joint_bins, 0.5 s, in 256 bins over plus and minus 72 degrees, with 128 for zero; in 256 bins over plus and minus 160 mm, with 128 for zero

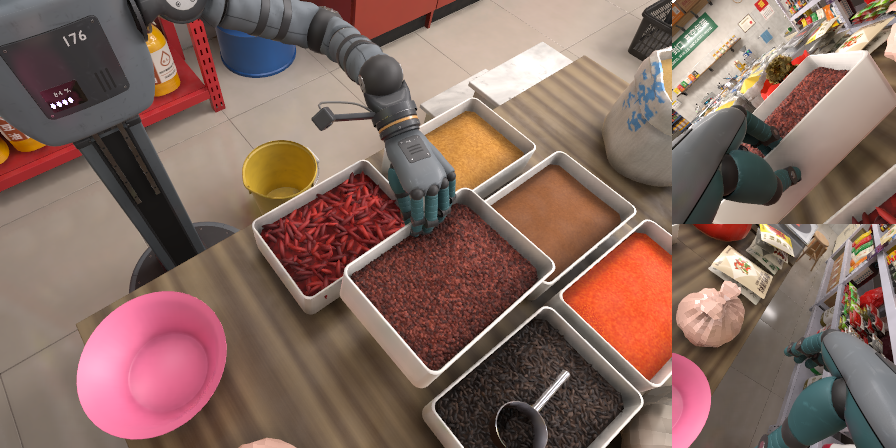R joints 100 52 -61 98 -106 98 -140, 492 -224 313, 0 0 -100, 100 0 0, 96, tips 15 -12 123, 21 106 124, 4 106 125, -13 107 122, -28 104 102. L joints 22 60 -9 106 57 -50 9, 537 301 147, 41 -9 -91, -89 20 -42, 0, tips 19 -41 124, 22 -55 125, 7 -52 124, -12 -48 121, -27 -50 109. Torso joints 712. Camera 729 0 695, -41 32 -85, 59 81 2

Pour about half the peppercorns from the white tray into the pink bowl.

128 128 128 128 128 128 128 255 128 128 128 128 128 128 128 128 128 128 128 128 128 128 128 128 128 129 129 128 128 129 0 127 128 128 128 128 128 128 127 128 128 128 128 129 129 128 128
